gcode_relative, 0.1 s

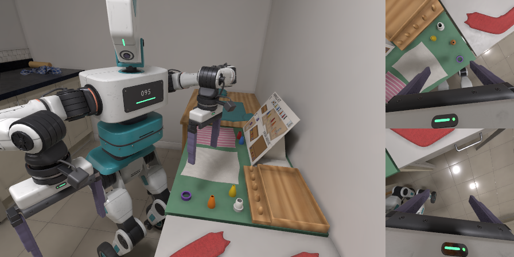R 365 -421 149, 0 0 -100, 0 -100 0, 128. L 441 -2 192, 0 0 -100, 0 -100 0, 128. Base. Camera 752 -509 577, -52 73 -45, 80 60 5

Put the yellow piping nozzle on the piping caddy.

M100 (base) 5.0 0.3 3.2
